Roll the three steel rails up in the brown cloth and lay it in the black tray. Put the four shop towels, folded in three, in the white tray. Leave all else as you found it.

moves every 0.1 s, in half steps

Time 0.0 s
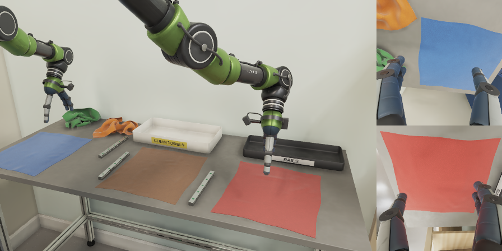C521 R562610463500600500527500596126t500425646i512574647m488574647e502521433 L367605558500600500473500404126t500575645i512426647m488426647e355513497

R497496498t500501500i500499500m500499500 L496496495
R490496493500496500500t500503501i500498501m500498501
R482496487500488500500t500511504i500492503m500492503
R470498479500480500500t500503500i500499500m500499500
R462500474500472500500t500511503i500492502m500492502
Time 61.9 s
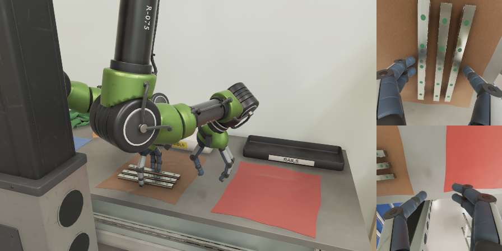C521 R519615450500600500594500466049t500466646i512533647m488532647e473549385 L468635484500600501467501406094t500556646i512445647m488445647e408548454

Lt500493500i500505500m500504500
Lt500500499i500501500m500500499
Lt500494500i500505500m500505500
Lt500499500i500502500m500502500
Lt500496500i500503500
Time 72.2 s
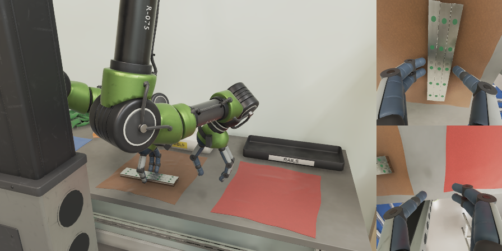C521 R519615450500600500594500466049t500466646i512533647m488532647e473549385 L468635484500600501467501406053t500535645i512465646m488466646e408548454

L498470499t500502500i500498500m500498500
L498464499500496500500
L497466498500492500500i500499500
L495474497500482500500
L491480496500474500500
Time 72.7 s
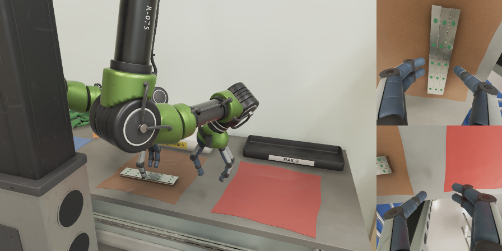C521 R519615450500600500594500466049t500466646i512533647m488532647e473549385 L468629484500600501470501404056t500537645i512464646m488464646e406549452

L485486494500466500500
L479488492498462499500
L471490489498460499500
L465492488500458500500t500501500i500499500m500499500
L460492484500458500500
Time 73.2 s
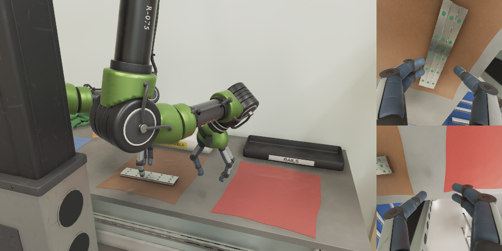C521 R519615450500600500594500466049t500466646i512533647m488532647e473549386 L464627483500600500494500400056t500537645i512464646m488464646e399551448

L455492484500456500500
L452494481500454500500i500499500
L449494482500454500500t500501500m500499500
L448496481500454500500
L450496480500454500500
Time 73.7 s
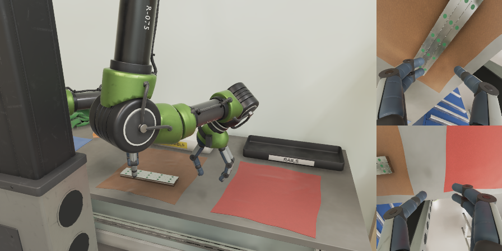C521 R519615450500600500594500466049t500466646i512533647m488532647e473549386 L455626480500600500524500403058t500538645i512463646m488463646e389552440

L452496481500452500500
L458494483500452500500
L463494484501452498500
L465494483501454498500
L467496484501454498500
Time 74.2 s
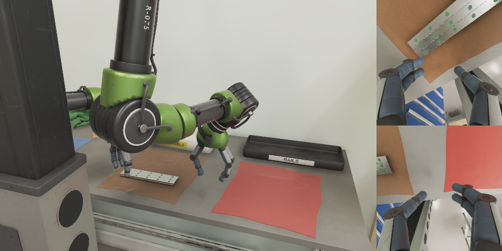C521 R519614450500600500594500466049t500466646i512533647m488532647e473549386 L448625477500600500553500415058t500538645i512463646m488463646e379552431

L469496486500456500500
L470496487500456500500
L472496488500458500500
L475496487500458500500
L475498487500460500500
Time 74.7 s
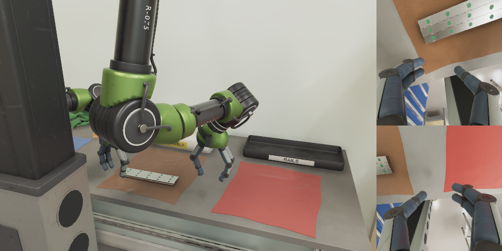C521 R519614450500600500594500466049t500466646i512533647m488532647e473549386 L442625474500600500575500434058t500538645i512463646m488463646e373550423

L476498488500460500500
L476498488500462500500
L479498488500464500500
L481498489500468500500
L482498490500470500500
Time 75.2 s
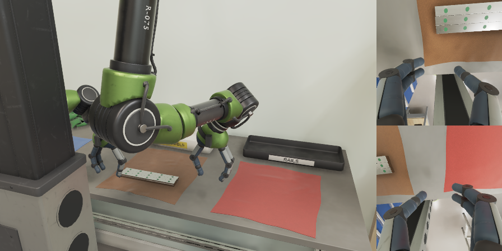C521 R519614450501600500594499466049t500466646i512533647m488532647e473549386 L438624472500600499589500455058t500538645i512463646m488463646e368548417

L486498493503474499500
L490500493502480501500
hold
hold
hold
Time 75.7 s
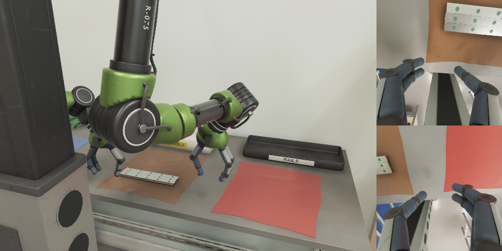C521 R519614450501600500594499466049t500466646i512533647m488532647e473549386 L436624471500600500594500466058t500538645i512463646m488463646e366547414

hold
Rt500499500m500501500
Rt500493501i500506501m500507501
Rt500480503i500519503m500520503
Rt500469502i500528502m500528502
Rt500470499i500534498m500533498
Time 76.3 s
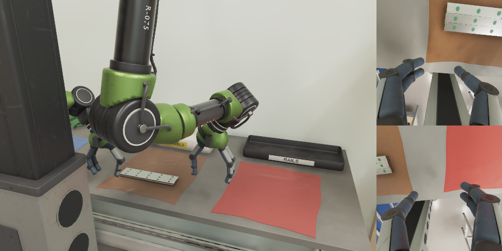C521 R519614450501600500594499466096t500442649i512555650m488555650e473549386 L436624471500600500594500467058t500538645i512463646m488463646e366547414

Rt500478497
Rt500488497m500513497
hold
hold
R490500500t500501500i500499500
R480502501t500505502i500496502m500496502
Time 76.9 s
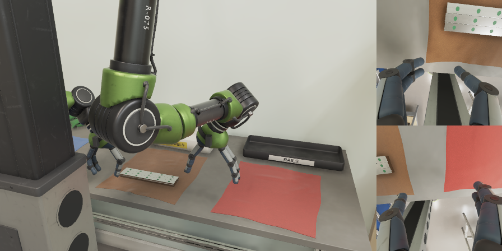C521 R519614450501600500594499466126t500426646i512573647m488573647e473549385 L436624471500600500594500467058t500538645i512463646m488463646e366547414

R470504501t500503500i500497500m500497500
R464506502t500506502i500495502m500494502
R460506501500502500500t500516504i500487503m500487503 L499500502t500496500i500503500m500503500
R459508503t500502499i500497499m500498499 Lt500500501i500500501m500500501
R459508503i500501498m500501498 Lt500495500i500504500m500504500
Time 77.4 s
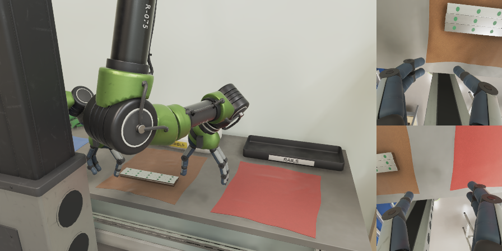C521 R512616451501600500594499465107t500438649i512562649m488563649e472548381 L436624472500600500594500467055t500537645i512464647m488464646e366547414

R458508505t500496496i500503497m500503497 L500502500t500500501i500501500m500501500
R458510505t500500499i500499499m500499499
R456510504t500503499i500496499m500493499 L500502500501500498500t500501500m500501500
R456512504502502501500t500504500i500496500m500496500 L500502500t500499500
R457512502t500508500i500495500m500496500 L500502500
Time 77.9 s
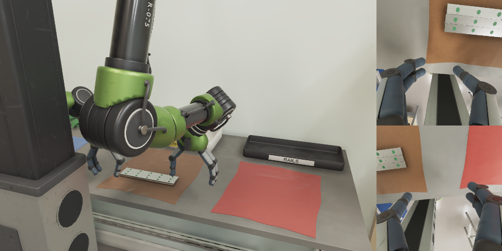C521 R504618452501600500594499465107t500437646i512562647m488560647e472547376 L436625472500600500594500467053t500536646i512465647m488466646e366547414

R459512503t500505500i500495500m500495500 L500504500t500495499i500504500m500503500
R461514504t500508500i500491500m500491500 Lt500498500i500502500m500501500
R461514504500502500500t500504500i500495500m500495500 L502504501t500495499i500504499m500504499
R462516503t500508500i500492500m500495500 L502504501t500499500i500501500m500501500
R463516501t500504500i500495500m500495500 L500506500t500501500
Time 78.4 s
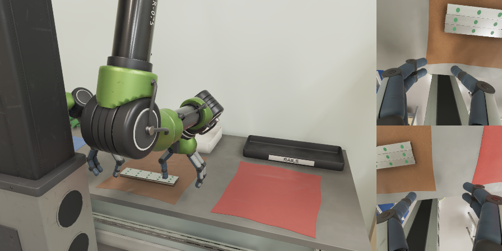C521 R496620453501600500593499464090t500446646i512553647m488553647e475546371 L436626472500600501594500467046t500531645i512469646m488469646e366547414

R466516500t500508500i500492500m500491500 L500506500t500500501
R469516503501502503500t500505500i500495500m500495500 L500506500498500499500t500500501i500501500m500501500
R472516502t500508500i500495500m500495500 L500506500i500501500m500500501
R473516503t500505500i500495500m500495500 L500506500t500496499i500504500m500503500
R476518503t500505500i500491500m500491500 L500506500t500499499i500500501m500501500
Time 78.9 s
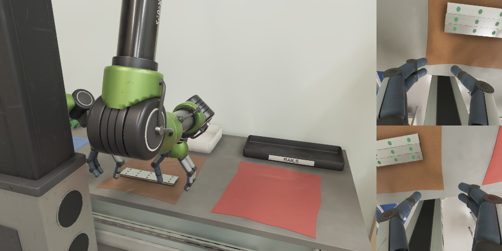C521 R490623453500600500593500463071t500456646i512544647m488544647e478545369 L436627472501600500594499467045t500531646i512469647m488469647e367547414

R477518501500502500500t500505500i500495500m500495500 L500506500t500499500i500501500m500502500
R482518502t500505500i500495500m500495500 L500508500
R484516501t500505500i500495500m500495500 L500508500i500501500
R487516501t500505500i500495500m500495500 L500508500i500501500m500501500
R487518501t500505500i500495500m500495500 L498510499
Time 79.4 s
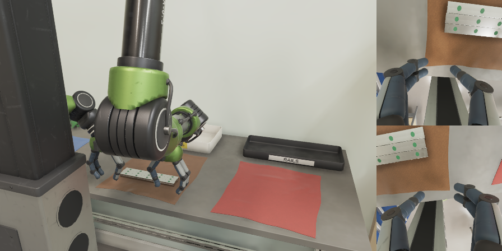C521 R487627454500600500593500462056t500463646i512536647m488536647e481545368 L436628472501600500594499467043t500530646i512471647m488471647e367547415

R488518499t500506499i500496499m500496499 L498512499t500499500
R490518500t500516496i500488498m500488498 L500514500
R490518500t500502500i500498500m500498500 L500514500
R493518500t500508499i500493500m500493500 L500514500
R493518500t500496502i500501501m500501501 L500516500i500501500m500501500
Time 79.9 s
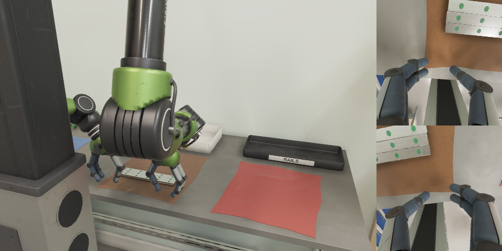C521 R485630454500600500593500462038t500473644i512528646m488528646e483546368 L436631472501600500594499467041t500529646i512471647m488471647e367548415

R496518499 L500516500
R496516499t500497501m500501501 L500516500
R497516501t500499500 L498514499
R498514499 L498512499
R498510499 L498508499
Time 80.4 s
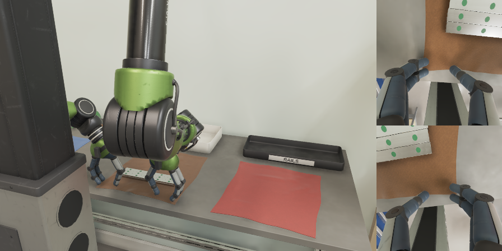C521 R484634454500600500593500462040t500471645i512528646m488528647e483546369 L436634472501600500594499467041t500529646i512472647m488472647e368548416

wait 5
R500500500
R499500502
hold
hold
hold
L500500500
R500502500 L500502500
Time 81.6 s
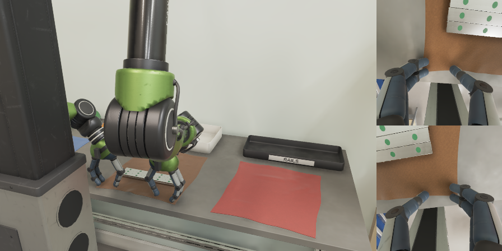C521 R484635454500600500593500462040t500471645i512528646m488528647e483546370 L436635472501600500594499467041t500529646i512472647m488472647e368548416

R500504500 L500504500
R501506498 L501506498
R501506498
R501506498 L501504498
R498506499m500499499 L500504500t500499500m500501500
